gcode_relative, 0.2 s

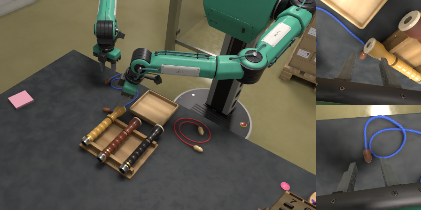R 638 -300 75, -1 -1 -100, -22 98 0, 45. L 737 -109 98, 18 -27 -95, 82 57 -1, 45. Camera 1280 442 883, -57 -40 -72, -64 77 8

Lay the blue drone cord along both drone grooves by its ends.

T1 G91 G1 X0.4 Y-0.2 Z-0.2
T2 G91 G1 X11.8 Y-24.7 Z-17.7 A-1.9 B-1.2 C-5.9 S45.0
